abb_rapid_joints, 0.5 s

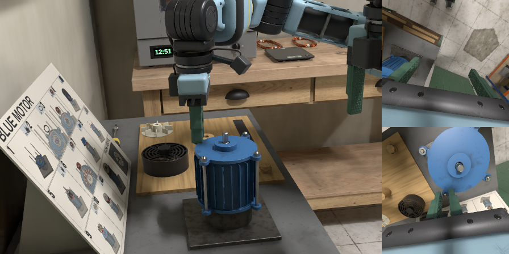R joints 138 15 -102 63 109 -93 68, 617 -112 164, 0 0 -100, 38 92 0, 16. L joints 143 36 -82 107 116 -104 75, 430 144 251, 0 0 -100, 0 100 0, 110. Torso joints 378. Base. Camera 837 624 479, -25 -90 -36, -95 29 -6
T_ROB_R: MoveAbsJ [137.8,15.3,-101.8,62.6,108.8,-92.6,68.4], vmax, fine, tool0;
T_ROB_R: g_MoveTo 16.2;
T_ROB_L: MoveAbsJ [143.1,35.7,-82.3,106.5,115.6,-104.4,75.5], vmax, fine, tool0;
T_ROB_L: g_MoveTo 110.0;
Set_torso [378.3];
Set_base [0.0,0.0,0.0];

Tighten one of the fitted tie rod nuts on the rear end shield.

T_ROB_R: MoveAbsJ [137.5,15.4,-101.2,62.7,108.2,-92.8,68.6], vmax, fine, tool0;
T_ROB_R: g_MoveTo 0.2;
